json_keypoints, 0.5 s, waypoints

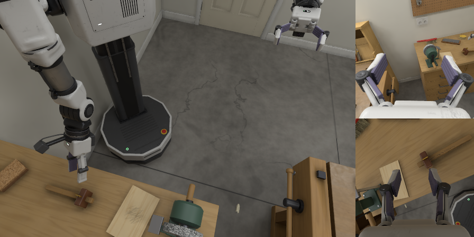R 541 -331 198, 44 -42 -79, -89 -31 -33, 52. L 606 353 480, 60 -79 -7, -79 -58 -19, 96. Camera 843 -176 866, -42 28 -86, 49 87 4
{"right": {"points": [488.1, -280.3, 293.1, 573.1, -319.4, 209.8, 508.9, -341.7, 185.9]}, "left": {"points": [533.0, 448.6, 487.9, 559.8, 319.5, 468.5, 651.3, 387.3, 490.6]}}

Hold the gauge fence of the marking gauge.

{"right": {"points": [446.8, -278.5, 160.5, 547.6, -316.3, 96.4, 497.1, -366.9, 87.4]}, "left": {"points": [532.9, 447.9, 488.1, 559.6, 318.8, 468.7, 651.1, 386.5, 491.0]}}
